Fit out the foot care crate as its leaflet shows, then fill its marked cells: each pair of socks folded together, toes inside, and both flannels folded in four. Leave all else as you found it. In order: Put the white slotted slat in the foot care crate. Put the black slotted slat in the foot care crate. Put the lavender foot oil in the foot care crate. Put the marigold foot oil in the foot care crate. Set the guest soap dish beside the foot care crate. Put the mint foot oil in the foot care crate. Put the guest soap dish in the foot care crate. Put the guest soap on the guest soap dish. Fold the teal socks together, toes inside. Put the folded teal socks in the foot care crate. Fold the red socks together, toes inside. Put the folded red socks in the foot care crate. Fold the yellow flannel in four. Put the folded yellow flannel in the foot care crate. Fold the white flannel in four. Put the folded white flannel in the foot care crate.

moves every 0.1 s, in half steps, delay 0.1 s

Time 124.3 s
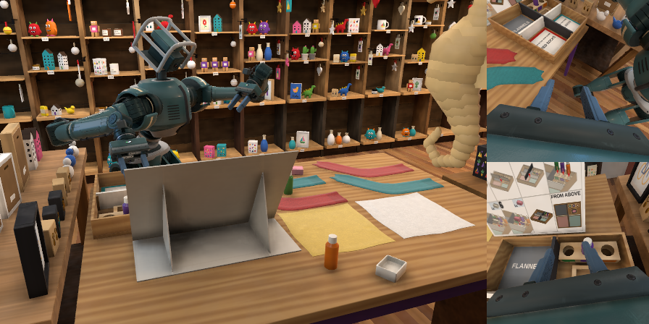C519 R424605522543562434417498445052e335592589 L490584651442566453437500578050e516582743

R530466562518472511503
R530474568516472514500
R531482574514474514500
R532490582513474516500
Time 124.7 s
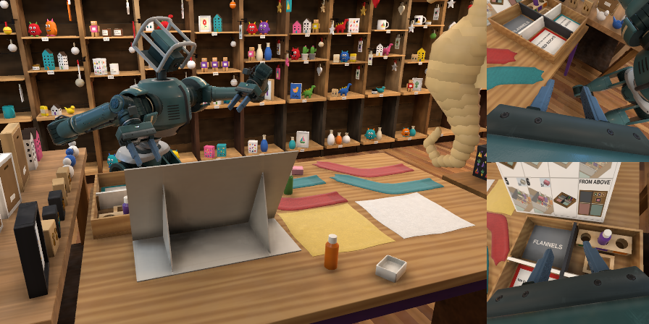C519 R430600536548573451430498429055e339589586 L490584651442566453437500578050e516582743

R533494588513476518500
R536496590511476519500
R536498590511476519500
R534498590511476519500
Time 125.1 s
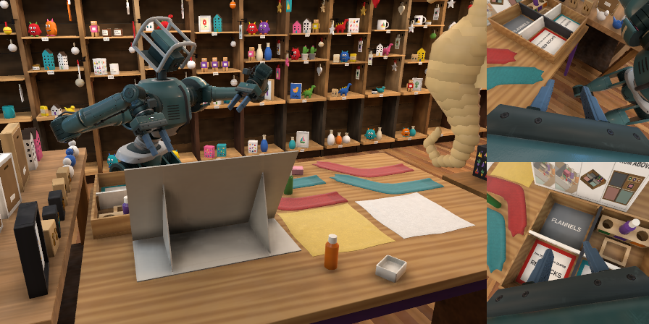C519 R436599553545581463442496419055e343586583 L490584651442566453437500578050e516582743

R534498590511476519500
R534498590513476518500
R534496590513474520500
R534496590511474519500
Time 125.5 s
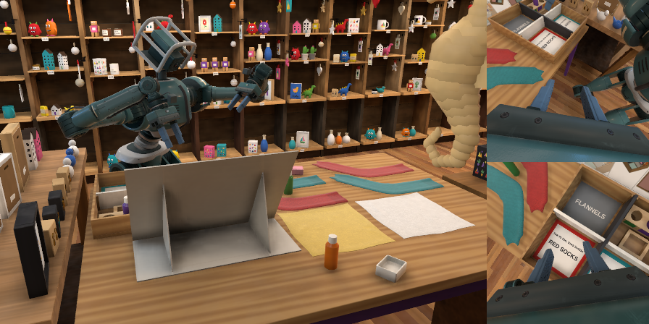C519 R444598574537591480460496409055e356579577 L490584651442566453437500578050e516582743

R534496590511476519500e564460482
R532496590511476519500
R529494585511478517500
R518498554508486511500
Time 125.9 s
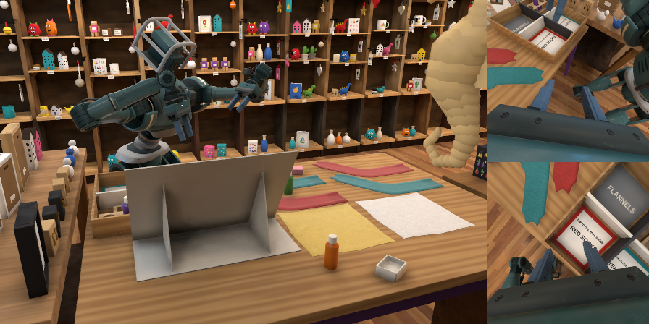C519 R451598593527596492477499403055e370571573 L490584651442566453437500578050e516582743

hold
R500500500
hold
R502502500
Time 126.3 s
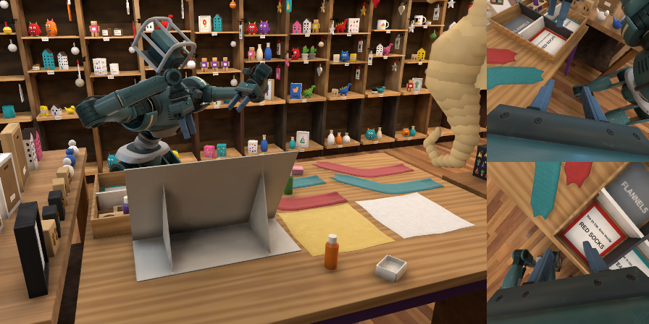C519 R451597595525597494479500402055e372570573 L490584651442566453437500578050e516582743

R500510500e500510500 L500510500e500510500
R500526500e500526500 L500528500e500526500
R500542500e500540500 L500542500e500542500
R500548500e500544500 L500548500e500546502
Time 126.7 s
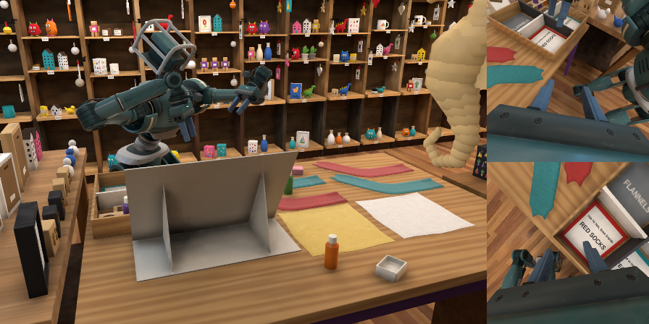C519 R451603596525597494479500402055e372575573 L490589651442566453437500578050e516587743

R500544500e498542500 L500544500e500542502
R500534498e500540500 L500536500e498536498
R500518500 L500518500e500522498
hold
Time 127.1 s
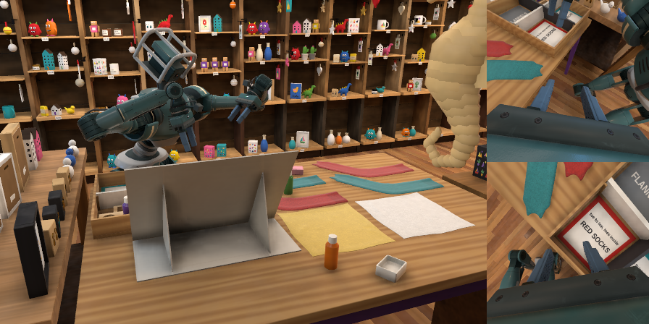C519 R451610595525597494479500402055e372583573 L490597651442566453437500578050e516594743

hold
hold
hold
hold
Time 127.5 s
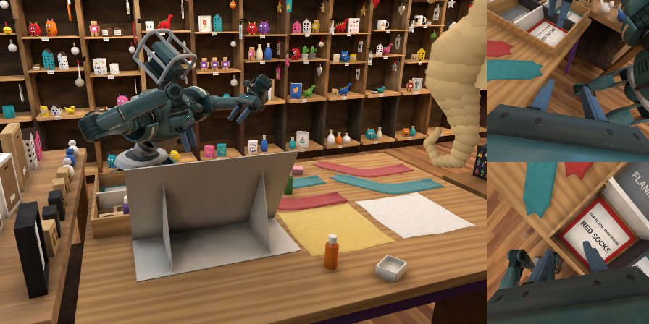C519 R451610596525597494479500402055e372583573 L490596651442566453437500578050e516594743

B501502495
B504507486
B508513474
R502500500 B512518462
B516523452
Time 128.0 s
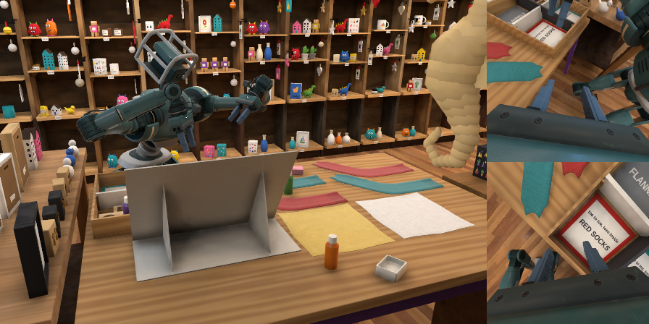C519 R450610595525597493475500403055e369583576 L491596649440566455440500580050e520594740

B518527443
B521531435
B523533429
B524534426
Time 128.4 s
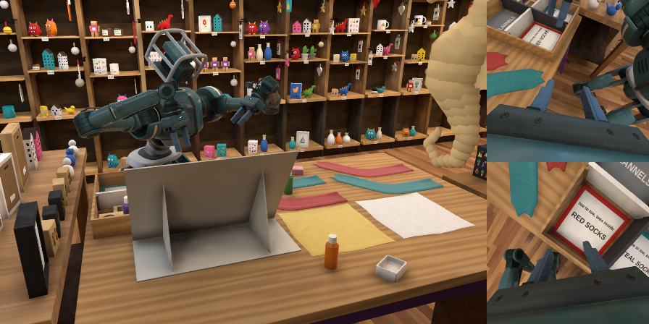C519 R443610595524596489460500409055e361583588 L492596641434566465454500589050e536594726

B524535425
B524535425
B524534427
B523532431
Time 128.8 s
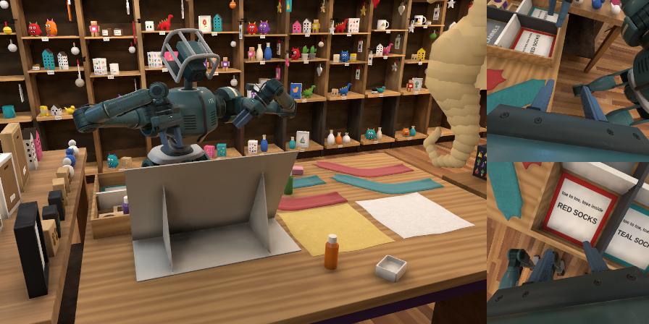C519 R433610596520596484438500421055e351583612 L492596629427566483477500597050e557594698

B520529437
B517525446
B514521455
B511516466
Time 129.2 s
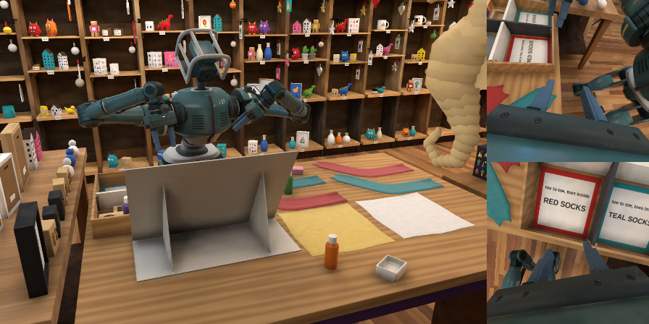C519 R427610598517596480425500433055e349583628 L491596620425566496494500600050e566594678

B507511477
B503505489
B501502495
B501502492
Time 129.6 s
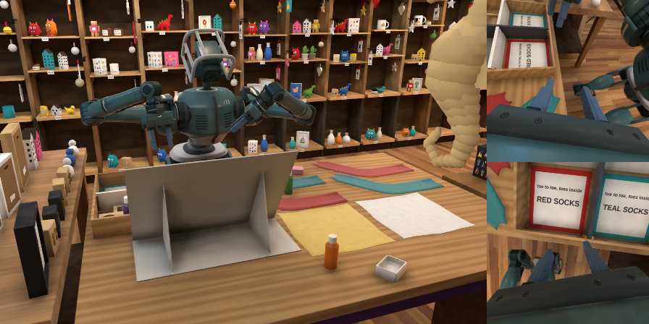C519 R424610599516597479422500438055e348583632 L490596617425566500500500600050e568594672

B502504484
B503506476
B504508469
B505510463
